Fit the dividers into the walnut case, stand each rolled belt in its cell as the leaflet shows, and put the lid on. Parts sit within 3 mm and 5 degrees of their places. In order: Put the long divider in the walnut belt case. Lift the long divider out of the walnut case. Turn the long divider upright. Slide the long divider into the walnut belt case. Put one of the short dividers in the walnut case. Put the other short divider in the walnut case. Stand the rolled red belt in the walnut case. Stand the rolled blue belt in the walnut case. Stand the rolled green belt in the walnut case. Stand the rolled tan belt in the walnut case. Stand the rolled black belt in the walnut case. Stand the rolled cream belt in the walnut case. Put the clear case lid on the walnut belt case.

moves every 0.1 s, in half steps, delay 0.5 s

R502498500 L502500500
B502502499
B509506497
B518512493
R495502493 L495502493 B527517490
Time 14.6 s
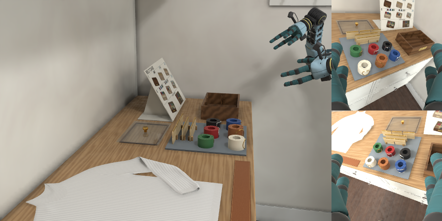C518 R635555679419550470481527595112t519434631i519566631m481566631r481434631e704585739 L620571582436530571566475571112t519566631i519434631m481434631r481566631e696606504

B535522487
B542527484
B547531482
B551533481
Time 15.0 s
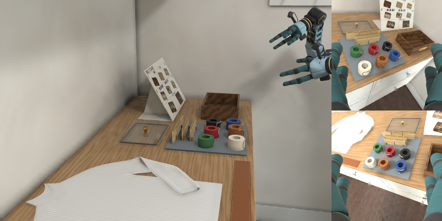C518 R634555679419550470482527595112t519434631i519566631m481566631r481434631e703585738 L618570582436530571566475570112t519566631i519434631m481434631r481566631e693606503

B554535480
B556536479
B556535479
B554534480
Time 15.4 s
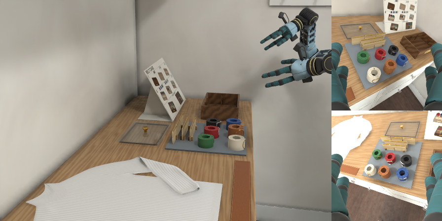C518 R620555673417550474486527595112t519434631i519566631m481566631r481434631e693585730 L599571577439530574569475568112t519566631i519434631m481434631r481566631e674606496

B550532481
B545529482
B539526485
R508498503 B532521488
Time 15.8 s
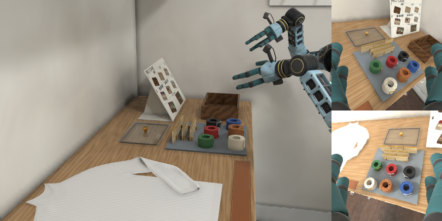C518 R599555665416550479492527596112t519434631i519566631m481566631r481434631e677585718 L573571570444530577573474563112t519566631i519434631m481434631r481566631e643606485

B524516491
B515510494
B507505497
hold
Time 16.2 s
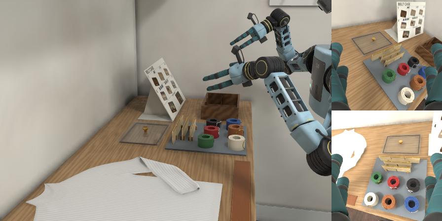C518 R580555659415550484497527596112t519434631i519566631m481566631r481434631e660585708 L548571566449530580577474559112t519566631i519434631m481434631r481566631e613606478

hold
hold
hold
hold
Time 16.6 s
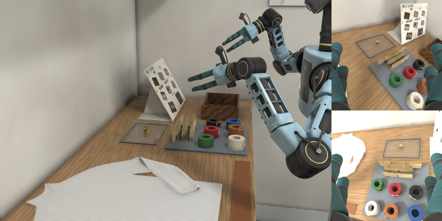C518 R572555657415550486500526596112t519434631i519566631m481566631r481434631e652585703 L538571565451530582578474557112t519566631i519434631m481434631r481566631e598606474

hold
hold
hold
hold
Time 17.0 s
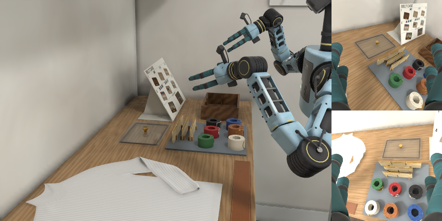C518 R573555657415550486500527596112t519434631i519566631m481566631r481434631e651585703 L539571565450530582578475557112t519566631i519434631m481434631r481566631e597606474

hold
R486514495495510493500t500502500i500498500m500498500r500502500 L510520481501506494500
R473530493489520487500t500504501i500493502m500493502r500507502 L518540461501514488500
R463540490486530483500t500504500i500496500m500496500r500504500e517424514 L528556440502520484500
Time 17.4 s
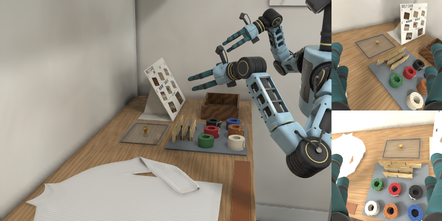C518 R572555657415550486500527596112t519434631i519566631m481566631r481434631e651585703 L538571565450530582578474557112t519566631i519434631m481434631r481566631e597606474

R461546492484534480500t500505501i500492502m500492502r500508502 L533562429506524482500
R458548496484534480500t500512503i500481504m500481504r500519504 L538562421507524485500e585552510
R458548498484534480500t500503499i500498499m500498499r500502499 L542558416511524487500e584556520
R456548494484534478500t500501499i500501498m500501498r500499498 L546548414515522493500
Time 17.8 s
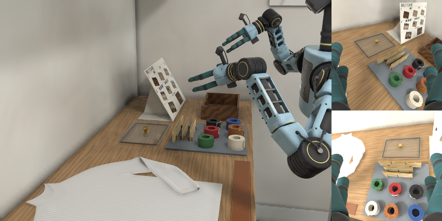C518 R571556657415552487503528596112t519435631i519565631m481565631r481435631e652584703 L539572564452530582579473555112t519566631i519434631m481434631r481566631e598607474

R455548492484534478500t500498498i500506497m500506497r500494497 L550540412516520498500
R457548490486534479500t500502499i500501498m500501498r500499498 L550530414516516500500
R457548490486534481500t500504499i500498499m500498499r500502499 L547524424514512501500
R457546490486534481500i500497499m500497499r500503499 L535514447
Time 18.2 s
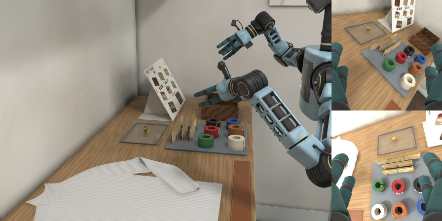C518 R564564656420560497523535591093t519444633i519553634m481553634r481447634e651575705 L544582553466531589582464544112t519566631i519434631m481434631r481566631e611613473

R457548490486534481500t500505500i500496500m500496500r500504500e438502474
R457548492486534481500t500506500i500495500m500495500r500505500e444492475
R457548492484534480500t500506500i500495500m500495500r500505500e452486477 L504500498500502500500
R456548494484534480500t500505500i500495500m500495500r500505500e452484475
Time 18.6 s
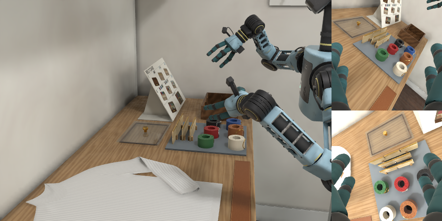C518 R557572656429570506544539581095t519444631i519556632m481556632r481444632e635579701 L552589539475523594585459533112t519566631i519434631m481434631r481566631e625622478

R456548494484534480500t500506500i500495500m500495500r500505500e458484478
R456548494484534480500t500505500i500495500m500495500r500505500e458482476
R456548494484534480500t500506500i500495500m500495500r500505500e460482476 L502500498
R456546496484534480500i500495500m500495500r500505500
